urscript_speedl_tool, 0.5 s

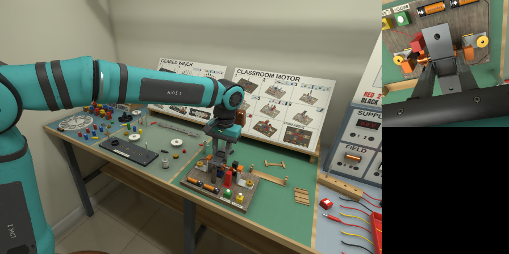R 111 442 598, 0 100 0, -86 0 51, 35. Camera 558, 0 49 87, 100 -1 0

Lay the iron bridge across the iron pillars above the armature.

speedl(in_tool([0.000, -0.001, 0.038, 0.00, 0.00, 0.00]), a=5)
rq_move(255)
